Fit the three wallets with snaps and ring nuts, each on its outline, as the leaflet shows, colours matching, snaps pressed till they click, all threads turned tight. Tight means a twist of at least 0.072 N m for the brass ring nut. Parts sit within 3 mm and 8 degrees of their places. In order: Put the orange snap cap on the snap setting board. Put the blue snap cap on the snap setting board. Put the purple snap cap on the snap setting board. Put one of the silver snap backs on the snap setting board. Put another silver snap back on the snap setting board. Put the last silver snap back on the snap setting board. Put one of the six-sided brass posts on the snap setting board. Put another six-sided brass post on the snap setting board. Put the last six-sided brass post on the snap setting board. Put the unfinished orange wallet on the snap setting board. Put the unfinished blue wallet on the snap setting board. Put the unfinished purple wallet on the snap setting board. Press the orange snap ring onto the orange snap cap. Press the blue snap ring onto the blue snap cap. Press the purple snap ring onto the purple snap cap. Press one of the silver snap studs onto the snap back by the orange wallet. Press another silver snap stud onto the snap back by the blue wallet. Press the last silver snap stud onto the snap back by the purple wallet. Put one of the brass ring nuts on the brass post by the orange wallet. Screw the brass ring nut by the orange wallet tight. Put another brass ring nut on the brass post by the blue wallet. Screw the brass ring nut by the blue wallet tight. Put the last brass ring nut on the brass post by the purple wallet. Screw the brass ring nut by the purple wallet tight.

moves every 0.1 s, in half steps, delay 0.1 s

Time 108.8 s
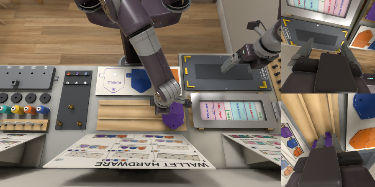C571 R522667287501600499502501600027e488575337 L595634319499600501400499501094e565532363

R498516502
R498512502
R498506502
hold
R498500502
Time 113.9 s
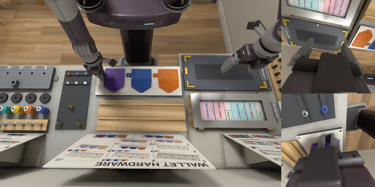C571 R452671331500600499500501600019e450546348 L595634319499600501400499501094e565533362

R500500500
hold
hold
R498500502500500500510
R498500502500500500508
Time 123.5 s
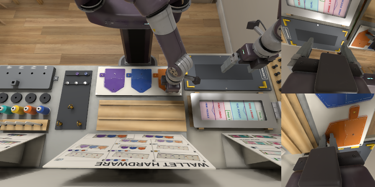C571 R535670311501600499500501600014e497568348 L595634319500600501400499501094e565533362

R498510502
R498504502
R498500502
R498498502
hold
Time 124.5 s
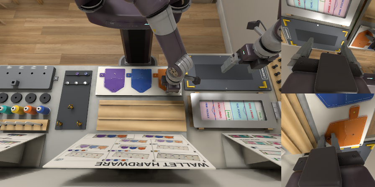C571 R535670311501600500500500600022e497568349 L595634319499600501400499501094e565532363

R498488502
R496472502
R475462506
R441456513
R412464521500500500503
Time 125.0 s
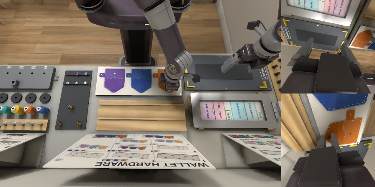C571 R529663312501600499500501600022e492559350 L595634319499600501400499501094e565532363

R398480523
R391494525
R389498525
R389500525
R387500526e446468497 Le500502500
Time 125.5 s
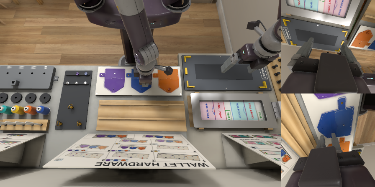C571 R501661318502600499500501600025e477547352 L595634319499600501400499501094e565533363

R385500526
R387500524
R389500527
R389500527
R387500526
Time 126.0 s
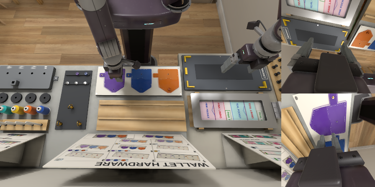C571 R472661324502600499500501600025e461541353 L595634319499600501400499501094e565533363

R387500524
R389500525
R387500524
R391500525
R400500523
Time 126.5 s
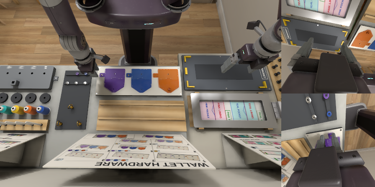C571 R439661330502600499500501600025e442538354 L595634319499600501400499501094e565533363

R424504520
R455512510
R480514504
hold
hold
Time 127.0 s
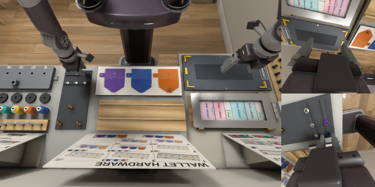C571 R431663332501600499501501600025e435540354 L595634319499600501400499501094e565533363

hold
R500508504
R497518506
R498524504
R500526502
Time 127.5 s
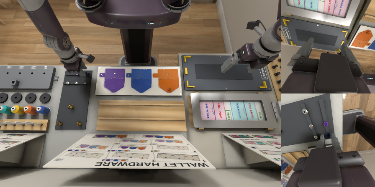C571 R431667333500600499500501600025e435543352 L595634319499600501400499501094e565533363

R500522502
R500514502
R500508502
R500504502
R498502502
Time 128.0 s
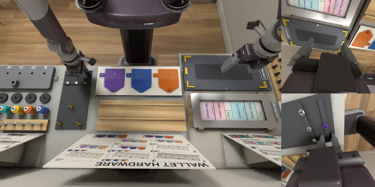C571 R431671333500600499500501600025e434546349 L595634319500600501400499501094e565533363

hold
hold
R500498502500502502475
hold
R500500502500500500500
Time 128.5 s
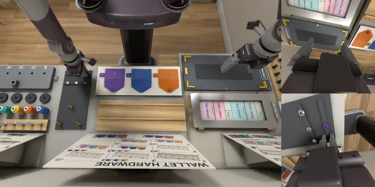C571 R431671333500600499501501600014e434546349 L595634319500600501400499501094e565533363

hold
hold
hold
R500482502
R506466501
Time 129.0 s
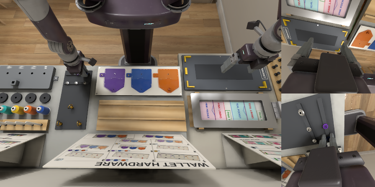C571 R431670333500600499501501600014e434545349 L595634319500600501400499501094e565533363

R533456493
R560454485
R582466477
R597482472
R601494471
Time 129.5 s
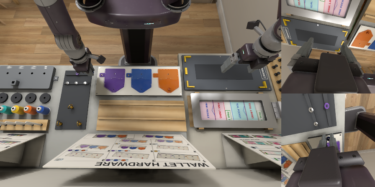C571 R451660327499600499501501600014e447539353 L595634319500600501400500501094e565533363

R603498471
R603500471
R601500471
R603500471
R603500471
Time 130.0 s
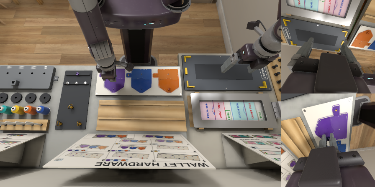C571 R478660319499600500501500600014e464542351 L595634319500600501400500501094e565533363

R601500473
R599502472
R588514476
R572526478
R541532487
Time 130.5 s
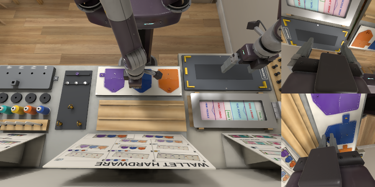C571 R500663312499600500501500600014e478551348 L595634319500600501400500501094e565533363

R512528497
R500516502
R498506502
hold
hold
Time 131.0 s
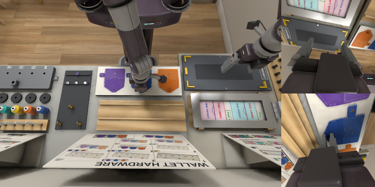C571 R502668312500600499501500600014e480554346 L595634319499600501400499501094e565533363

hold
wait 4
R496500502
R492502501
R494504503
R498506502
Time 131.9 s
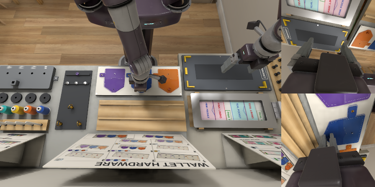C571 R501668311500600500501500600014e479554346 L595634319499600501400499501094e565533363

R498506502
R498506502
hold
hold
hold
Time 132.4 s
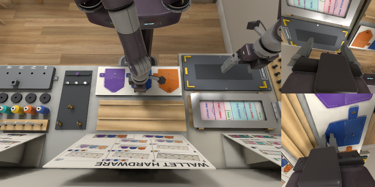C571 R501670312500600500501500600014e480555345 L595634319499600501400499501094e565533363

R498502502
R498506502
R498510502
R498514502
R498516502
R498514502500500500500
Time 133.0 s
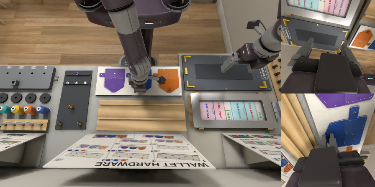C571 R501670311501600499501501600014e480556345 L595634319499600501400499501094e565533363

R498510502
R498504502
R498500502
R498498502
hold
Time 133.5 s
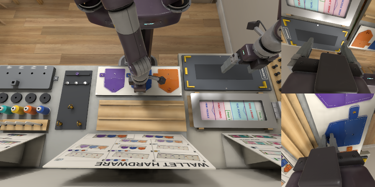C571 R501670311501600499501501600014e480556345 L595634319499600501400499501094e565533363

hold
hold
R498498502500500500510
R498498502500500500508
hold
hold
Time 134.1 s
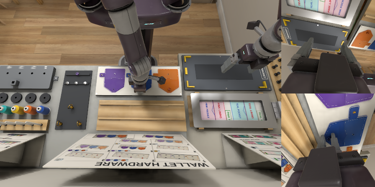C571 R501670311501600499501501600022e480555345 L595634319499600501400499501094e565533363

R498496502
R498484502
R492470503498500500500
R467460509
R440458517500500500503
R418470523
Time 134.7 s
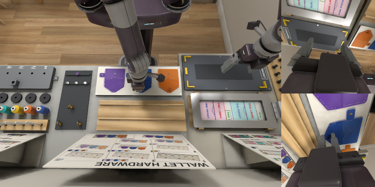C571 R497663312501600498501502600022e474548349 L595634319499600501400499501094e565533363

R403486526
R399494527
R399498527
R399500529
R399500529
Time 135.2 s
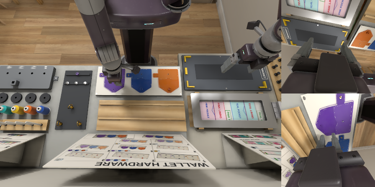C571 R471661319501600498501502600025e459542351 L595634319499600501400499501094e565533363

R397500529
R397498527
R397500527
R399500527
R399500527
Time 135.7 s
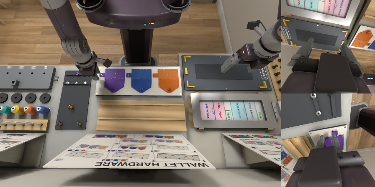C571 R444661326501600499501501600025e443539354 L595634319499600501400499501094e565533363

R401498528
R409500528
R422502523
R448508516
R475514508
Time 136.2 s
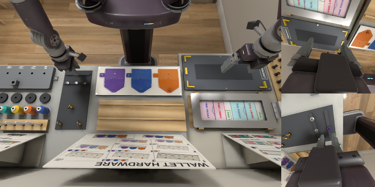C571 R421661332501600498501502600025e429539357 L595634319499600501400499501094e565533363

R492512503
hold
R500498502
hold
hold
